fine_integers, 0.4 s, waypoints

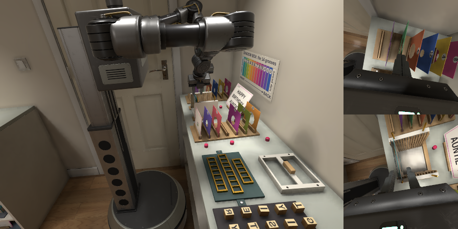R 394 96 159, 0 47 -88, 100 0 0, 32. L 473 325 152, 0 41 -91, 100 0 0, 0. Base. Camera 235 -813 515, 0 88 -47, 100 -4 -8
39423,9644,15944,-19489,-19408,-4881,3200,47290,32504,15243,-19857,-19881,-4222,0,0,0,0

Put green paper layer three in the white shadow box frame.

47296,787,16628,-19338,-19552,-4845,3200,46859,31354,26251,-19836,-19875,-4233,0,1,-2,0
